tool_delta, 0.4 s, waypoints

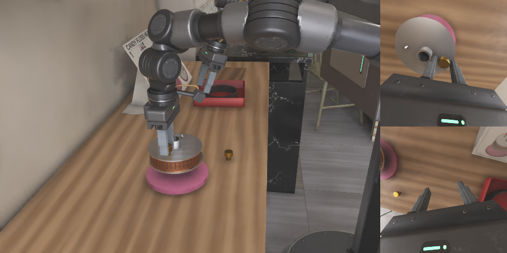R 25 413 1111, -33 94 -9, -27 0 96, 66. L -78 441 768, 0 100 0, -25 0 -97, 33. Base. Camera 562, -2 45 89, 100 5 0

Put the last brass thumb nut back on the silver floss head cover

R500500500 L500500500500500437467 B500500500
